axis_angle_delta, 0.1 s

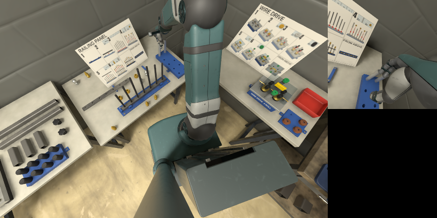R 667 -12 236, -2 0 -100, 100 -4 -2, 49, tips 15 15 125, 24 79 125, 6 79 125. Base. Camera -6 157 814, 35 -10 -93, -28 -96 0

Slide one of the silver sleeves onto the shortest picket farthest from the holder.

position: 5.0 -0.9 -2.3; rotation: 0.13 -0.73 -0.67 1.5; gripper: 4.9; thumb: 0.0 0.0 0.0; index: 0.0 0.0 0.0; middle: 0.0 0.0 0.0
base: 0.0 0.0 0.0
